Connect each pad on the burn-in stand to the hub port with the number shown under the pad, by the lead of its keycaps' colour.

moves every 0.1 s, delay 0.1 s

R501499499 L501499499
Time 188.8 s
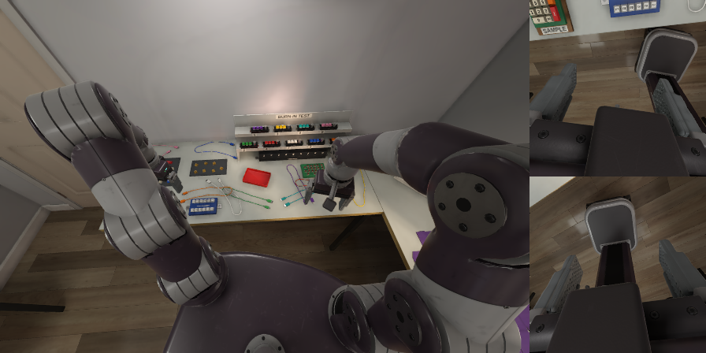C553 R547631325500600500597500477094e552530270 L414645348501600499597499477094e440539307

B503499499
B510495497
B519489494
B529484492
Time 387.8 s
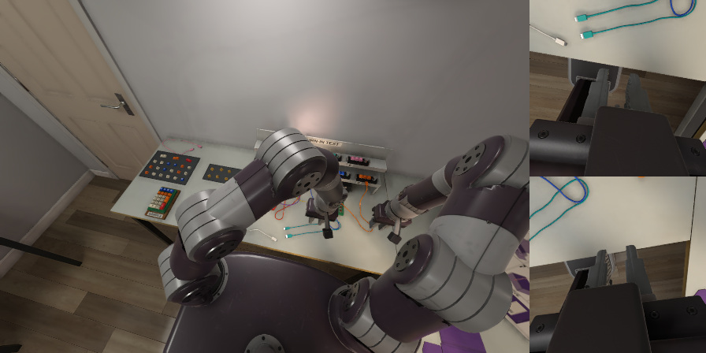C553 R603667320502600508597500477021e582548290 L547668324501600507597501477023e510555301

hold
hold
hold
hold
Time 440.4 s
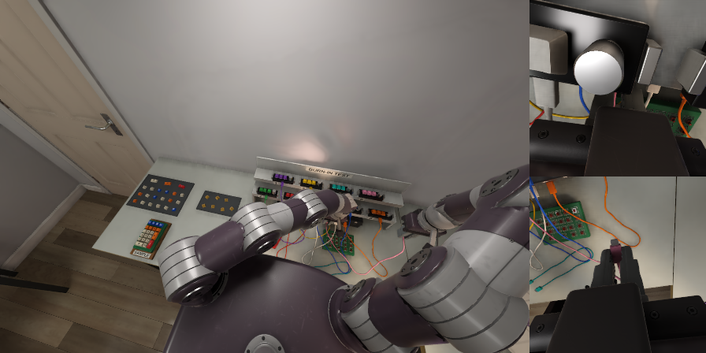C553 R623665312502600508597500476011e589552283 L574715344497599512597506477013e529615313

L498499499501499500500
L498499498
hold
hold
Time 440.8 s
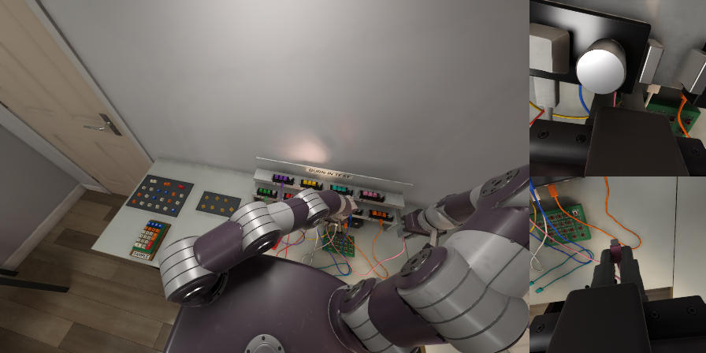C553 R623665311502600508597500476011e589552280 L574715341497599512597506477013e528613309

hold
hold
R498499500 L498499499
R497499501 L498499500500500500510
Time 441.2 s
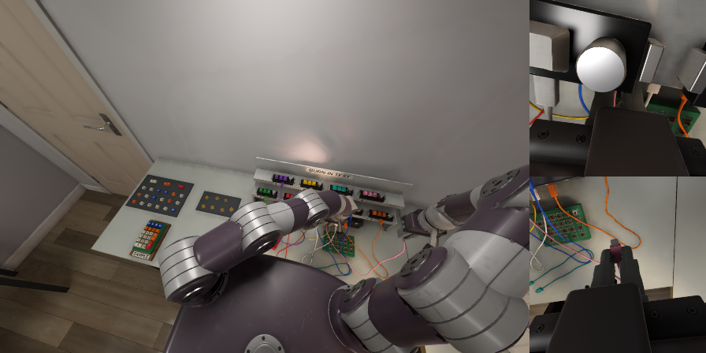C553 R623665311502600508597500476011e589552280 L574715341497599513597506477013e528613309

hold
L499498500
hold
L499498499
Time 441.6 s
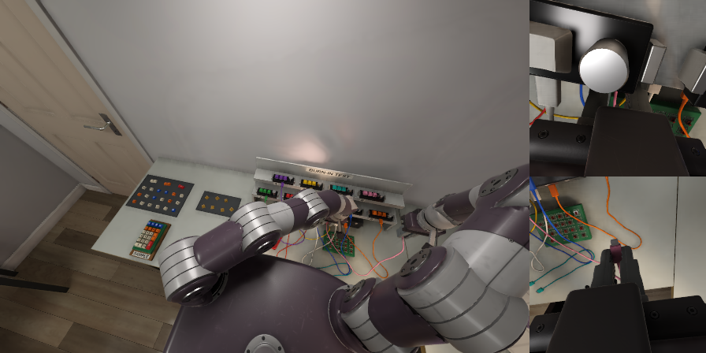C553 R623665311502600508597500476011e589552280 L574715341497599513597506477023e529613310

L499492496
L499484493
L497473490
L497462488
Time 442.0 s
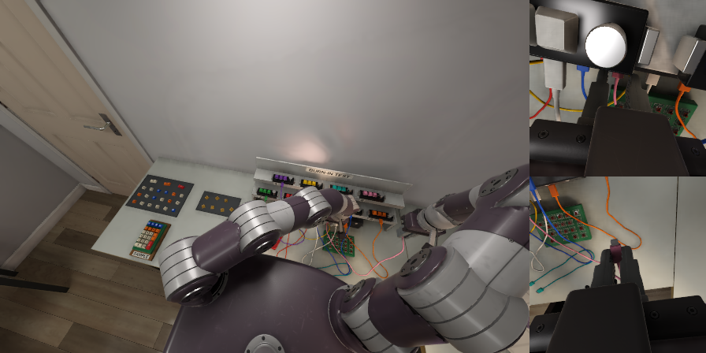C553 R623665311502600508597500476011e589552280 L574711339497599513597506478023e529609309

L497453487
R498499501 L496449487
R494499509 L496446487
R489498519 L494448487
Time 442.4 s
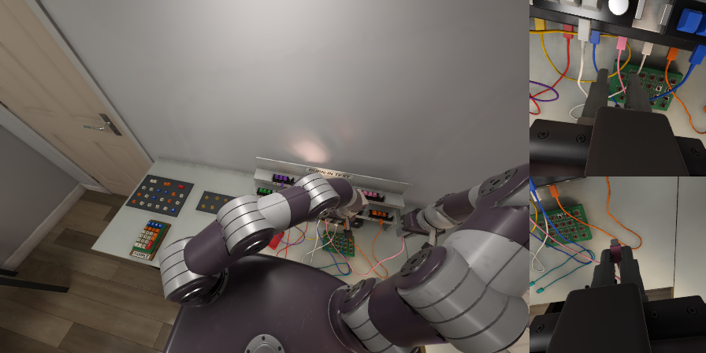C553 R622665312502600508597500476011e589552281 L573691335498599513597505477023e527590306

R483498529 L487455487498500500500
R480499537 L479461487497500499500
R479501540 L467471488497500499500
R481505540 L460480489497500499500
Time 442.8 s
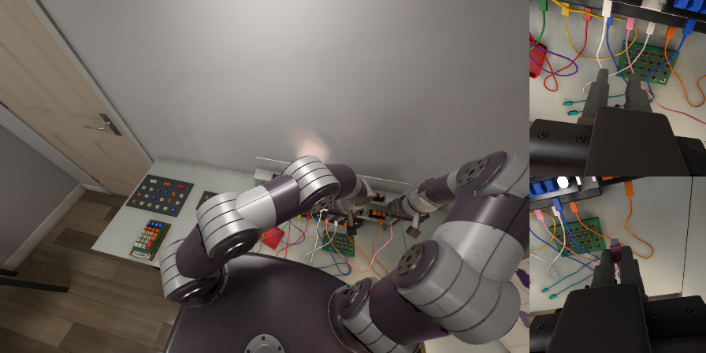C553 R616665325502600507597500476011e586554287 L566673330499599511597503477023e521572302

R487512536 L462487490496501499500
R494519531 L469491492497500499500
R499523524 L482495495498500500500
R502522519 L493498497499500500500
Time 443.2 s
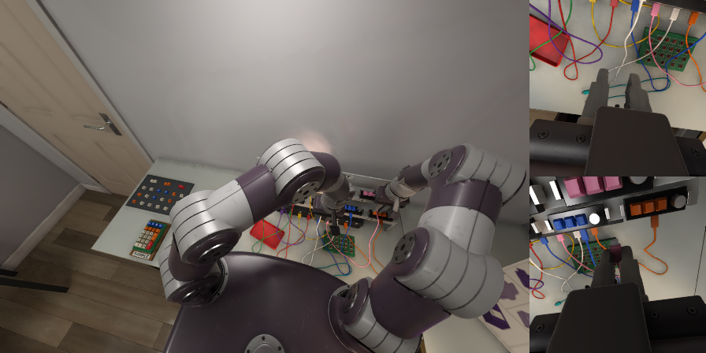C553 R612672340502600507597500476011e585560297 L553668326502600507597500477023e511560300

R503516513
R502509508501500499500
R500503503
hold
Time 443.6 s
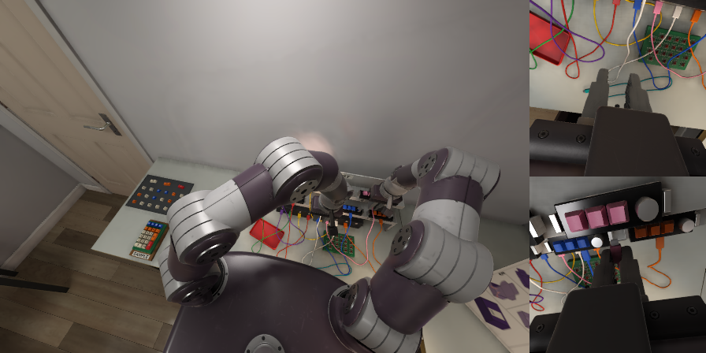C553 R613678345502600508597500476011e586567303 L552668326501600507597500476023e509559300

hold
hold
hold
hold
R500499502
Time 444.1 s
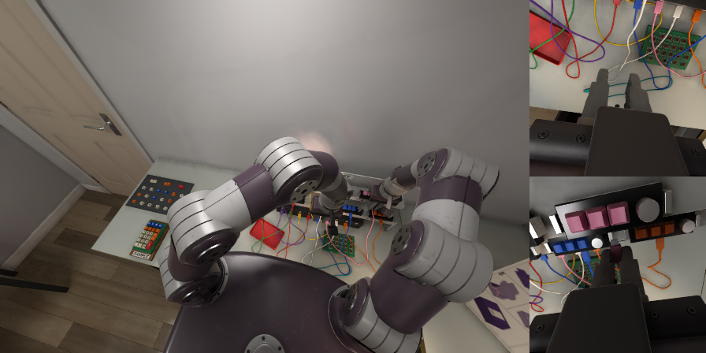C553 R613678345502600508597500476011e587568303 L552668326501600507597500476023e510559300

R501498505
R501498505
R500499504
R500499503
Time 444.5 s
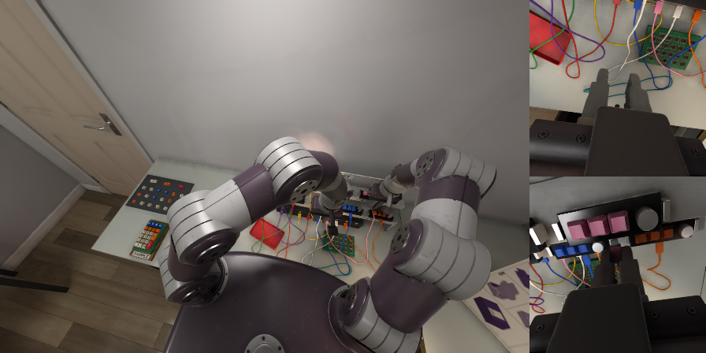C553 R614678347502600508597500476011e587569304 L552668326501600507597500477023e510559300

R500499504
R500499506
R501499508 L499500500
R501499511502499499500
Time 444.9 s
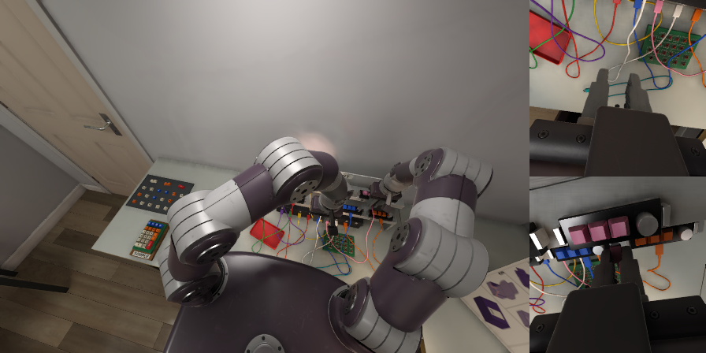C553 R614678349502600507597500476011e587570305 L552668326501600507597500476023e510559301

R501499513503500499500
R502499516504500499500
R502499516
R502499515
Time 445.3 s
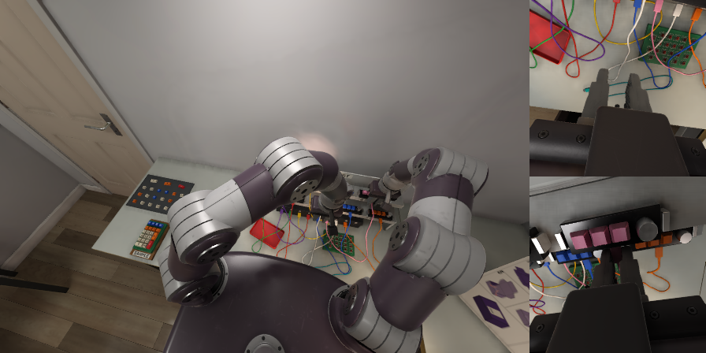C553 R614678351503600507597499476011e587571308 L552668327501600507597500476023e510559302

R502499514504500499500
R501499509503500500500
R499499504502500500500
R498499500
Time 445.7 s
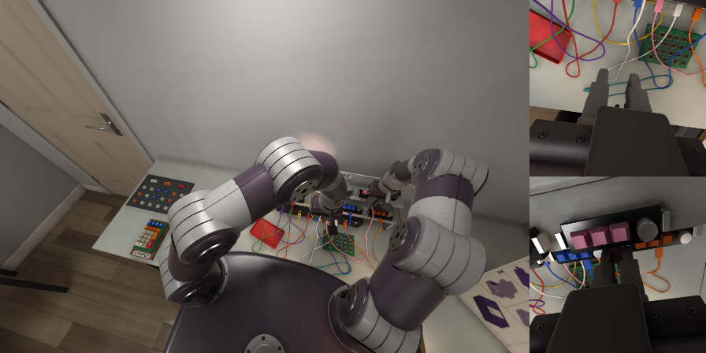C553 R614678351502600507597499476011e587571307 L552668327501600507597500476023e510559302

R498499498501500500500
hold
hold
hold
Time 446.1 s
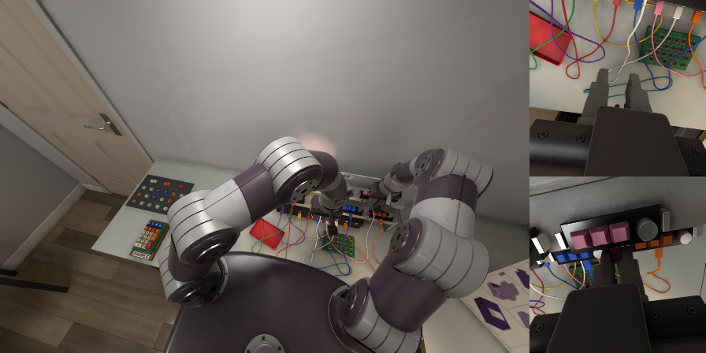C553 R614678349503600508597499476011e587570305 L552668326501600507597500477023e510559300

R497498499
R497498500500500500510
hold
hold
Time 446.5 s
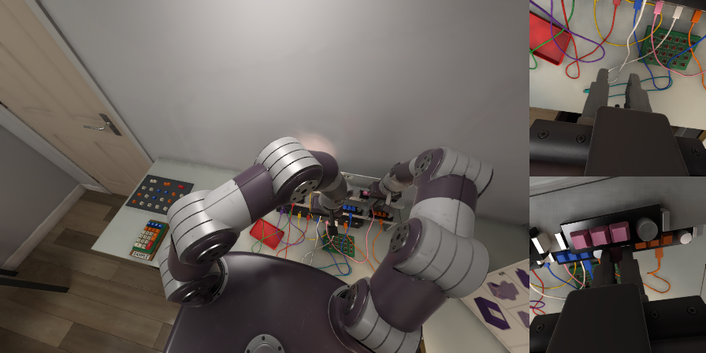C553 R614678349503600508597499476011e587569305 L552668326501600507597500477023e509559300

hold
hold
hold
R499498498
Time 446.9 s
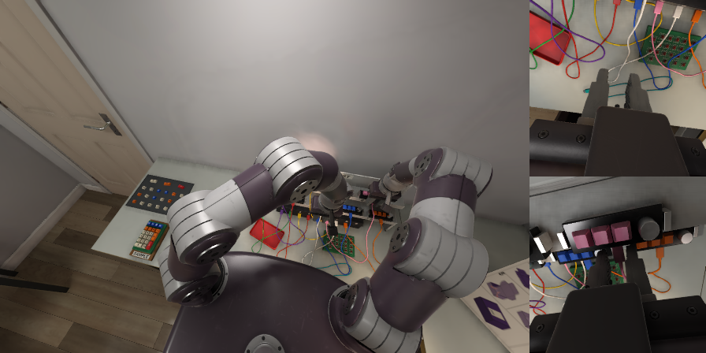C553 R614678349503600508597499476021e587569305 L552668326501600507597500477023e510559300

R499493494
R497487488
R493479477
R490474467
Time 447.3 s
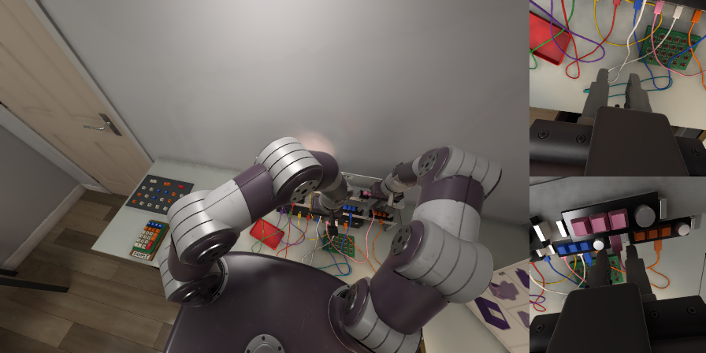C553 R613674345503600508597499476021e586567302 L552668326501600507597500477023e510559300

R489477458
R488483454
R489490457
R491496467
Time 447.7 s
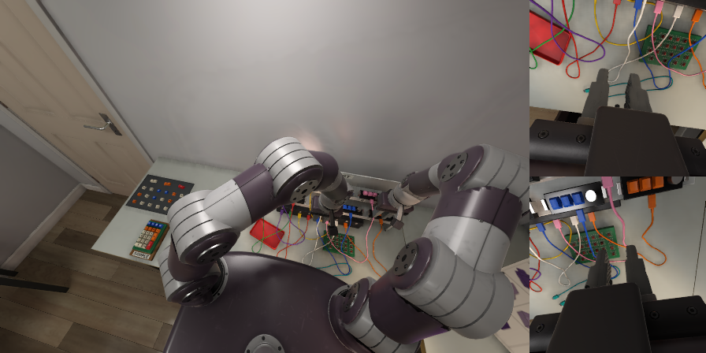C553 R609666329503600509597499476021e582554291 L552668326501600507597500476023e510559300

R495498481
L499499500
hold
hold
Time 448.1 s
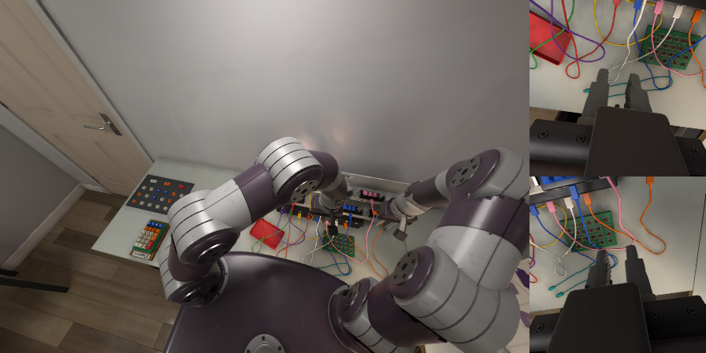C553 R607666322503600509597499476021e581551286 L552668326501600507597500476023e510559300

B499500500
B493498497
B481495492
B467491486
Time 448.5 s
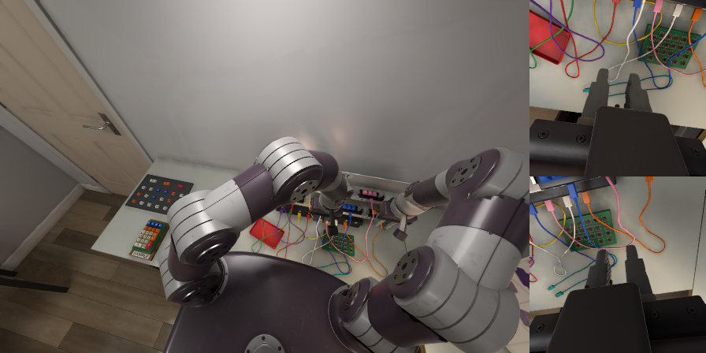C554 R608666321503600508597499476021e581551286 L552668325501600506597500477023e510559299

B455488482
R499498494 B446486478
B441485476
B440484475
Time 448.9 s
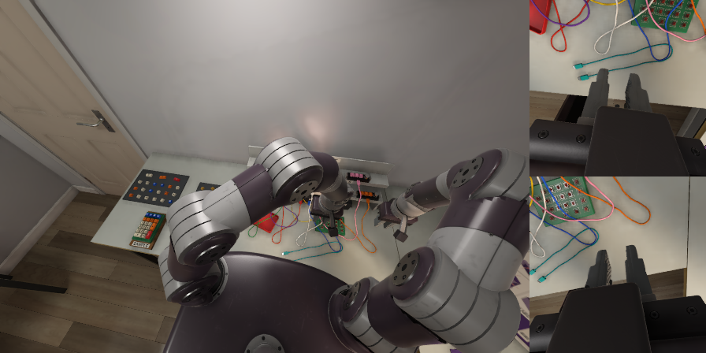C553 R607666321503600508597500476021e580551290 L552668325501600507597500476023e509559303

B443485476
B448487478
B457489482
B470492488
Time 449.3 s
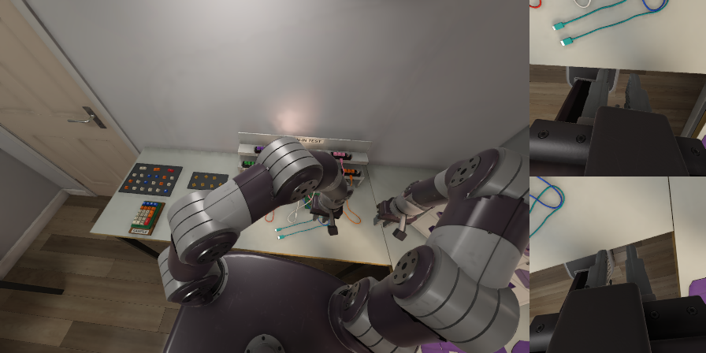C553 R607666323502600508597500476021e580551290 L552668327501600507597500476023e509559304

B484495493
hold
hold
hold
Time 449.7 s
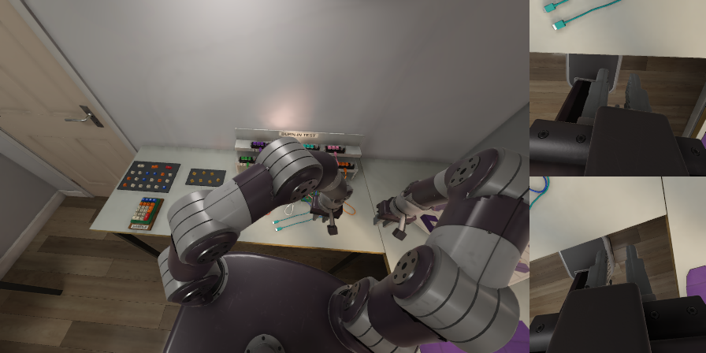C553 R607666323503600509597500476021e581551288 L552668327501600507597500476023e510559302

hold
hold
hold
hold
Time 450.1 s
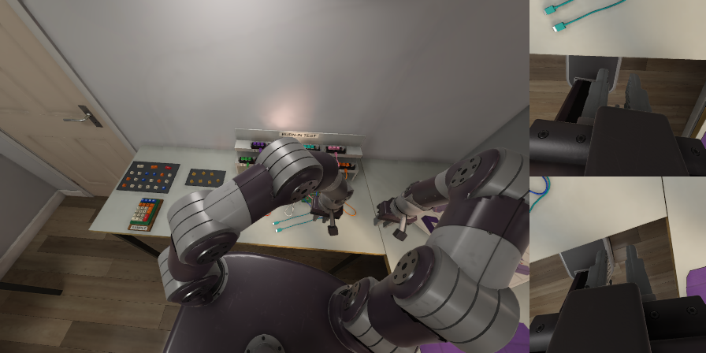C553 R607666322503600508597500476021e581551286 L552668326501600507597500477023e510559300

hold
hold
hold
L489500505500491500497
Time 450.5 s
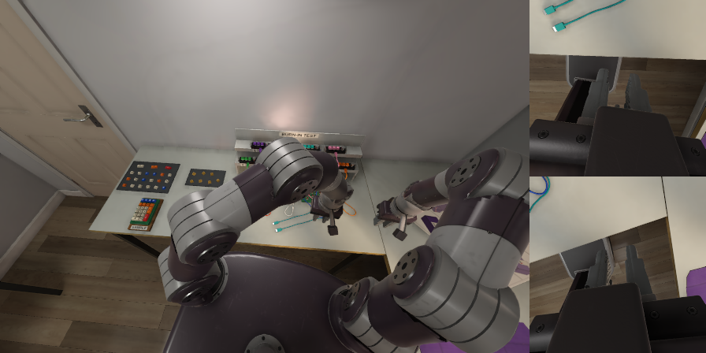C553 R607666322503600508597499476021e581551286 L552668326501600507597500476023e510559300

L479500512500481500500
L469501519500472500500
R496499500500499500503 L463502524500466500500
R486502502500492500500 L460503525499463500500
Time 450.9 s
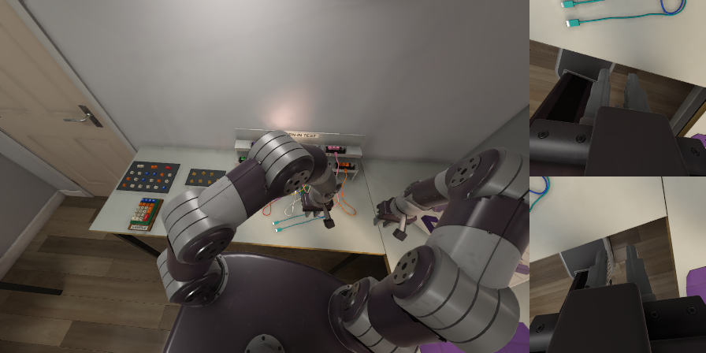C553 R607666322502600508597500476022e581551286 L542669333499600506600500508020e507558303

R473505504501483500500 L460502526499462499500
R459508506501475499500 L459502525500462500500
R448509508501469499500 L458502526500461500500
R443511508501465500500 L458502526500461500500
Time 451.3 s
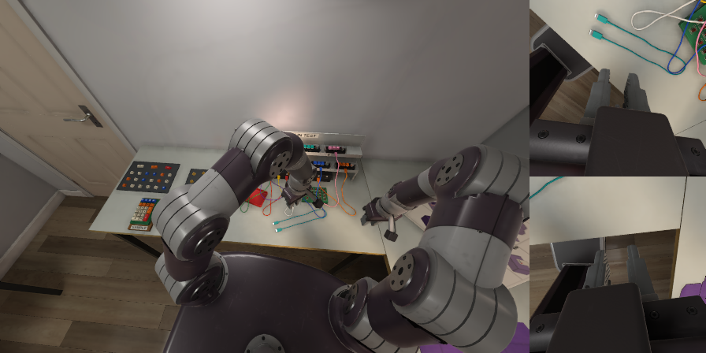C553 R594669325501600509600499505024e576552288 L526670344497600504580500560020e499557310

R444511509501465501500 L459502526500462500500
R444511509501465501500 L460502525500462500500
R443511509501464501500 L460502526501462500500
R443511509501464502500 L459502526501462500500
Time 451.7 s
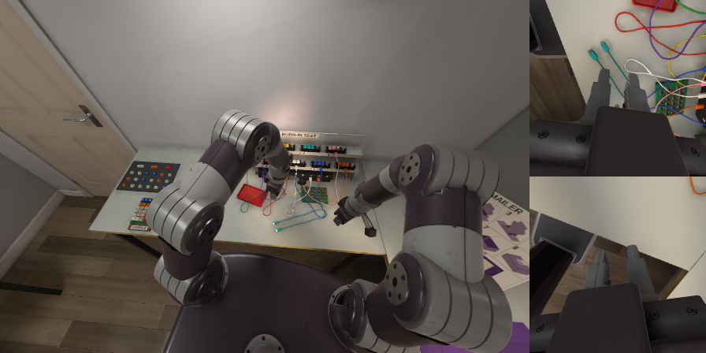C553 R571674329496599509584498553024e566554293 L510671355496600501536500593020e491558318

R443511509501465502500 L460502526501462500500
R444512509501465502500 L460502525500462500500
R445514508500465502500 L462502525501463500500
R449520508500464502500 L468502521501469500500
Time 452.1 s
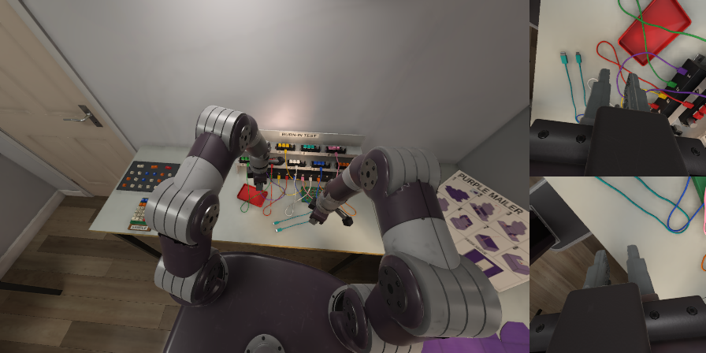C553 R547680333491599506547499588024e554559298 L493672366497600499480501598020e481560325

R454527507500464502500 L476501516501477500500
R461536506500465502500 L487500508501487500500
R466541504501466502500
R473536503501472502500 L500499499
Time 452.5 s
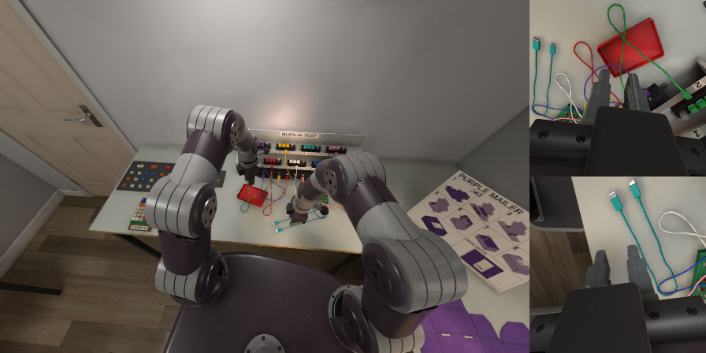C553 R529693336488599499496500600024e543571305 L485673372498600499453500588020e476562329

R480527502500479502500
R489515501500488501500
R496505500501495501500
hold
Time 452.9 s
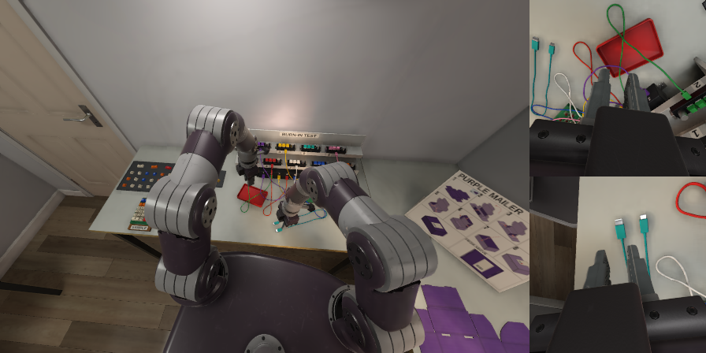C553 R521703337488599496470500595024e537584309 L485673372497600499453500588020e476562329

R501499500
hold
hold
R501500499 L501499499
R502500499
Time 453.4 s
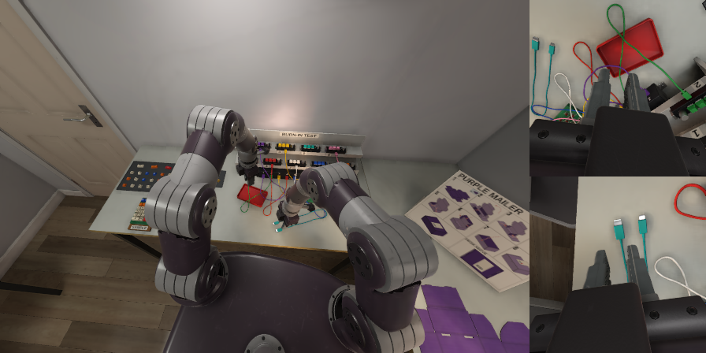C553 R521703337487599497470499595024e537584309 L485673372497600499453500589020e476562329

hold
L501500499
hold
hold
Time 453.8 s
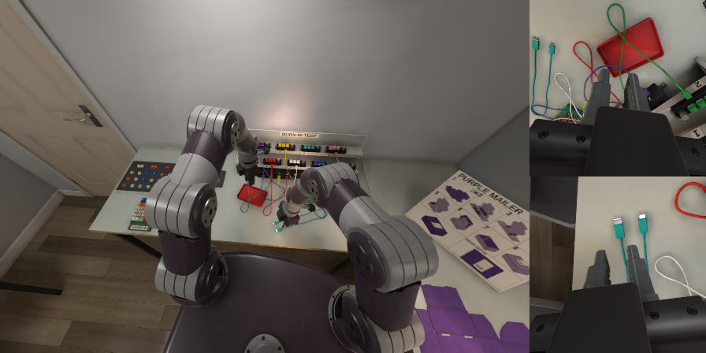C553 R522703337487599497470499595024e538584309 L486673372497600499454500589020e476563329

R498514499
R495528500500501500500
R495535500 L500499499
R497533500
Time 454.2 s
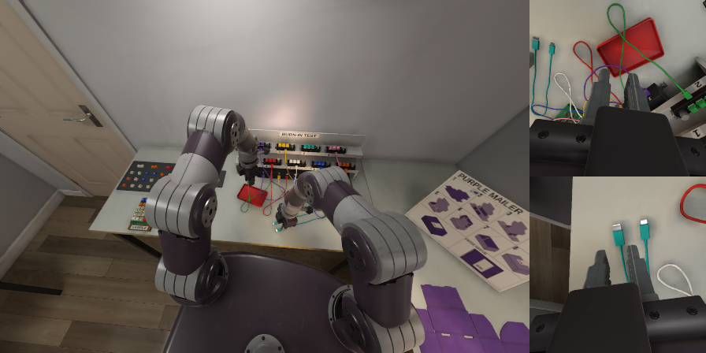C553 R520711338487599496471500596024e536590311 L486673372497600499454499589020e476563329

R499525500
R500517499
R501510499
R501506499
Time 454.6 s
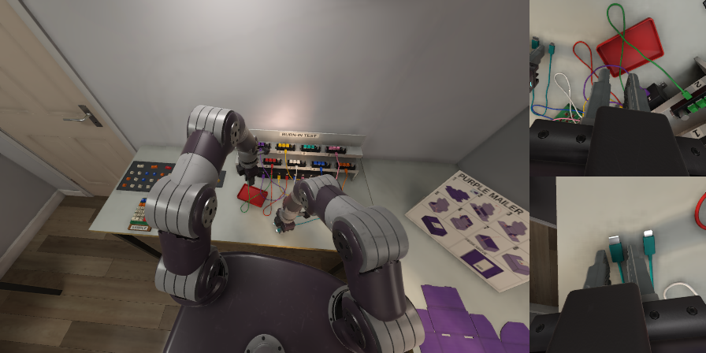C553 R520721338487599496471500596024e535600312 L486673372497600499454499589020e476562329

hold
hold
R500502500500500500476
hold
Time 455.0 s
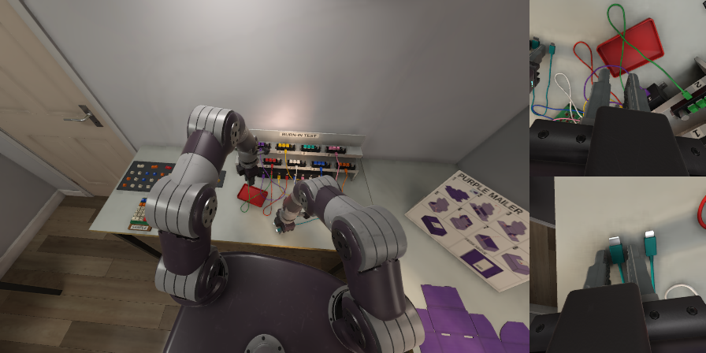C553 R520722338487599497471499596024e536601313 L486673372497600499454499589020e476563330

hold
hold
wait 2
R502491498500500500500
R505479498500500499500
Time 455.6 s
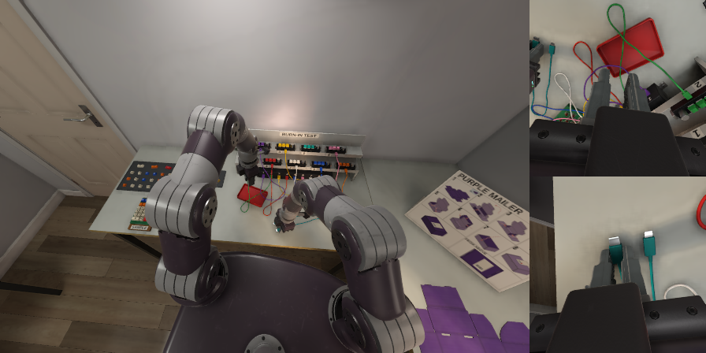C553 R520722338487599497471500596014e535601313 L486673372497600499454499589020e476563330

R506467498
R507462496500500498500
R508458495500501498500
R509458495500501498500 L502500497
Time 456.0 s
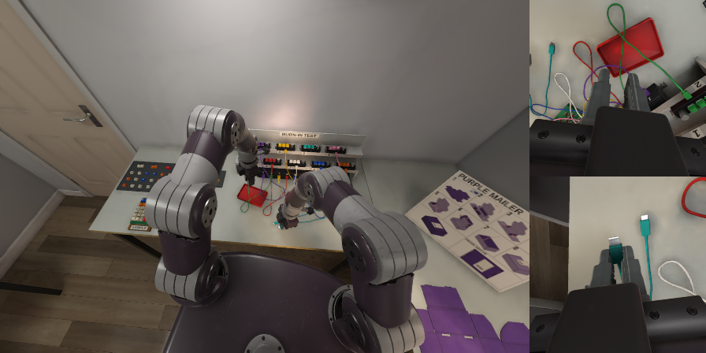C553 R522708337489599498471499596014e537590310 L485673372497600499453500589020e476562329

R513460494500500498500 L508504492500501500500
R519465492500500498500 L517508485500502500500
R529472488500501498500 L526513478500504501500
R539479485500501498500 L532516472500505501500
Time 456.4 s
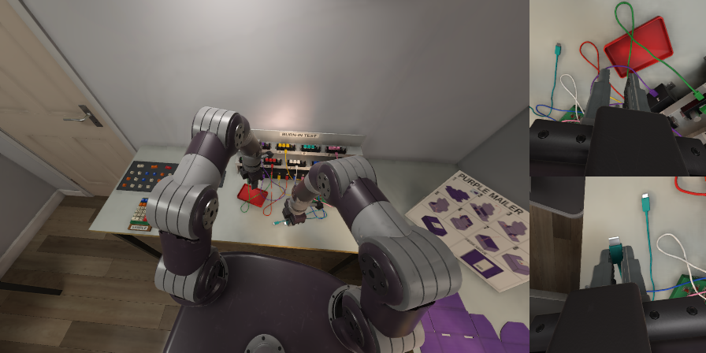C553 R529692335491600499472499596014e541574305 L490676368497600499455500589020e478563328

R546484483500500498500 L535518469499505501500
R549487482500500498500 L535520469499505501500
R549492481500501497500 L532525472499505500500
R549497481 L529530474499505500500
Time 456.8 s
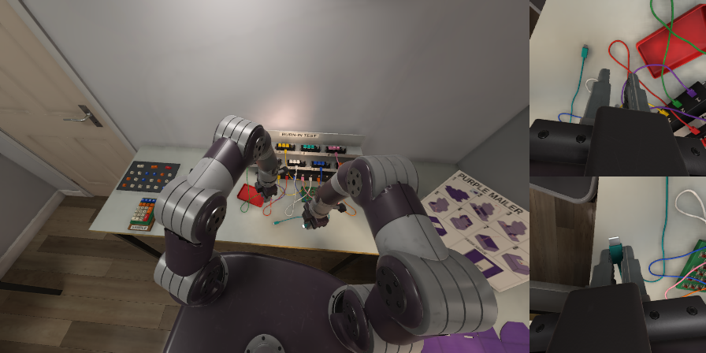C553 R548686328493600500473498596014e551566299 L504685356494600498463499593020e488567326

R548503482500500497500 L525534477500505500500
R546507483 L522536480500504500500
R539508485500500498500 L517532484500503500500
R530507488500501498500 L512524488500503500500
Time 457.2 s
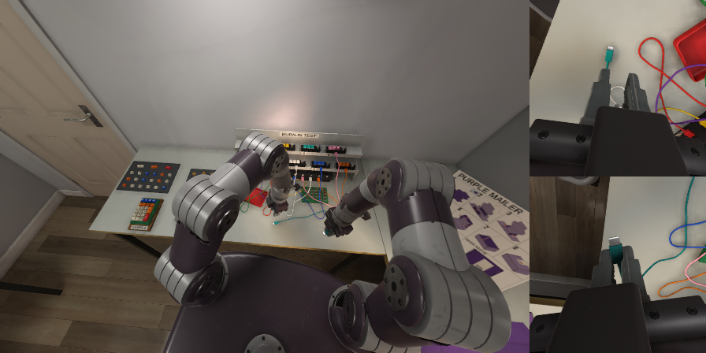C553 R568687321495600500473499596014e563565296 L514699346493600498469500595020e499577325

R517503493 L506513493
hold
L499500499
hold
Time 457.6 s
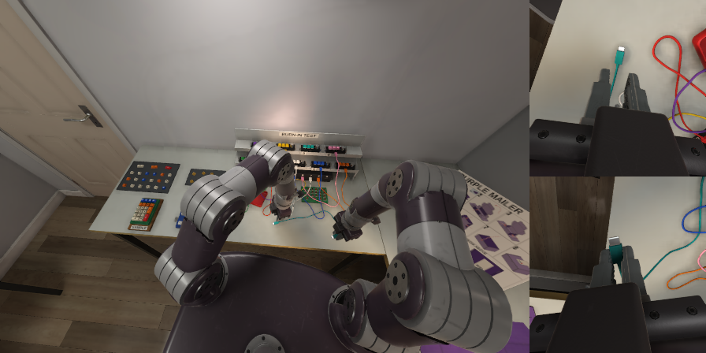C553 R574689319497600500474499597014e568566295 L516704344493600498471499596020e503583324

hold
hold
L499499500
R498499499
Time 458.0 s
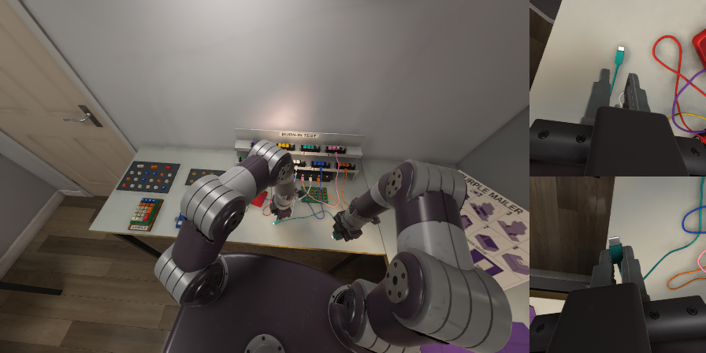C553 R574689319497600500474499597014e568566295 L516704344493600498471500596020e503583324

hold
hold
hold
L499514499500501500500
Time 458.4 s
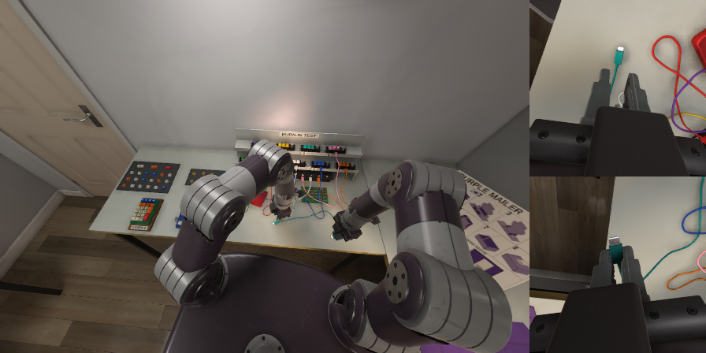C553 R574689319497600500474499597014e568566295 L516704344493600498471500596020e503583324

L500529500500502500500
L499536500
L499533500
L499525499
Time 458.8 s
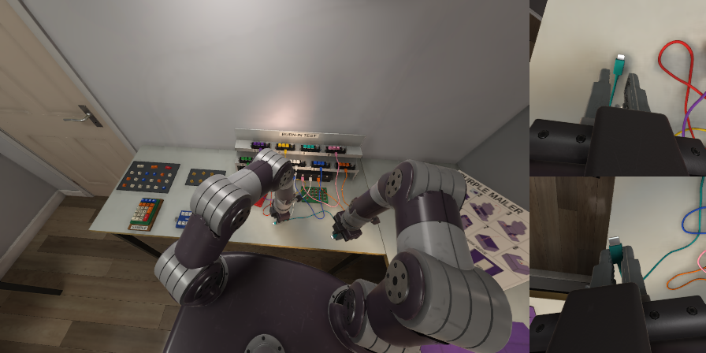C553 R574689319497600500474499597014e568566295 L516716344492600498472500596020e504592326

L500516499
L500510499
L499506499
L499503500
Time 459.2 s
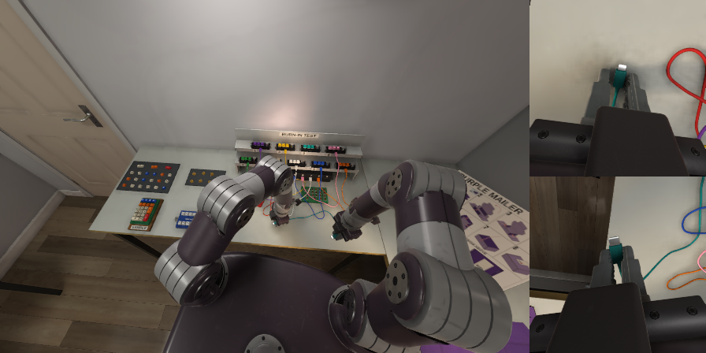C553 R574689319497600500474499597014e568566295 L517723345493600498472500596020e505600327

L499503500500500500480
hold
hold
hold
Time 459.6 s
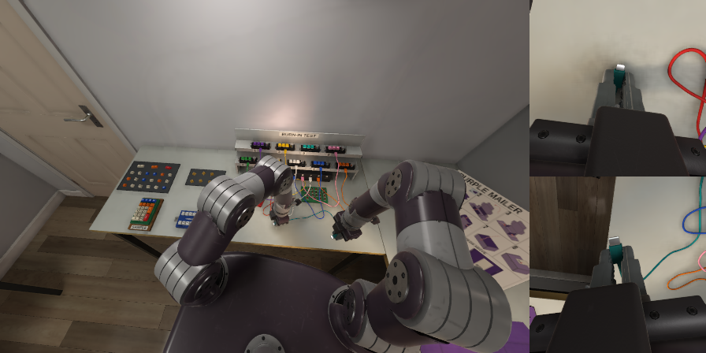C553 R574689319497600500474499597014e568567296 L517723345493600498472500596011e505600328

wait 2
R500499499 L499492500500501500500
R500498499500501500500 L499479498500503500500
R500493498500508500500 L500468494500510500500
R500486497500517501500 L500464491500518500500
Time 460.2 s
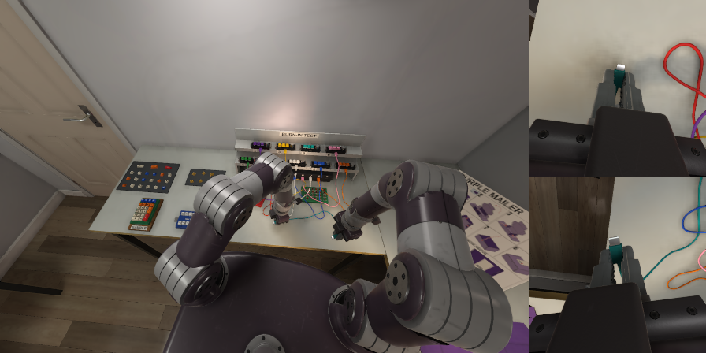C553 R574688318497600500476499597014e568566294 L517717344494600498476500597011e505596326

R500479497500526501500 L500465488499526501500
R501475497499533502500 L501466486499533501500
R501474498499536502500 L501467486500536501500
R501474498499537502500 L501467486500537501500
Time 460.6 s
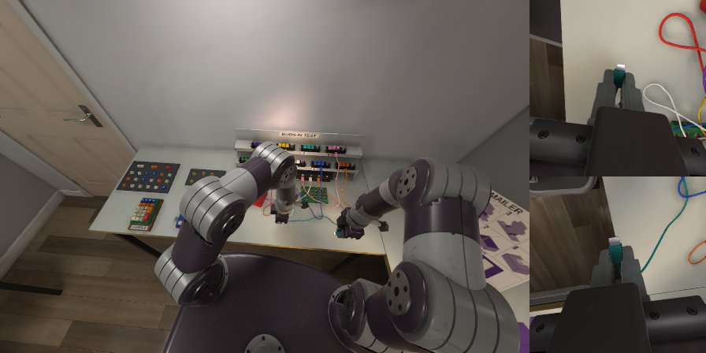C553 R575680318495600502517499599014e568560291 L517703339493600501516500599011e504582322

R502474500500537502500 L501467485499537501500
R502477502501537502500 L501468484499537500500
R503483508501537502500 L501468485500537500500
R504489516501536502500 L501468486500537500500
